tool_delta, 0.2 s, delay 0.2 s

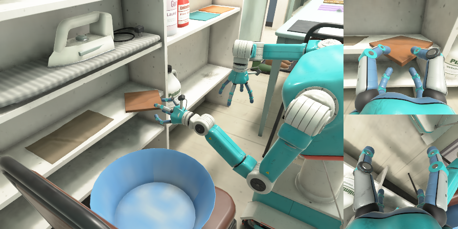R 278 558 990, 0 100 0, -55 0 -83, 126, tips 0 -73 123, 72 0 123, 0 72 123, -72 0 123. L -53 586 939, -82 -1 57, 41 -70 58, 59, tips 0 36 123, 37 0 123, 0 -37 123, -37 0 123. Camera 1158, 0 55 83, 100 1 0

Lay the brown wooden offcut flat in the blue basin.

L500499513500500500501t500500500i500500500m500500500r500500500
